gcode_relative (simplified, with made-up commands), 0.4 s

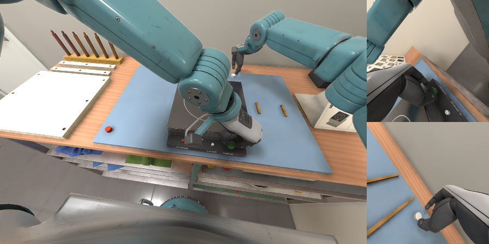R 743 -167 54, 2 -11 -99, 98 19 0, 17, tips 15 24 124, 15 69 125, 7 44 75. L 333 -107 75, 11 -1 -99, 9 100 0, 6, tips 16 -33 124, 16 -63 126, 7 -45 62. Base. Camera 168 10 391, 57 7 -82, 13 -99 0

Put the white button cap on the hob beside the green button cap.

T1 G91 G1 X-1.2 Y-0.7 Z-19.7 A0.0 B0.0 C0.0 S17.5
T2 G91 G1 X1.5 Y0.2 Z-4.7 A0.0 B0.0 C0.0 S0.0
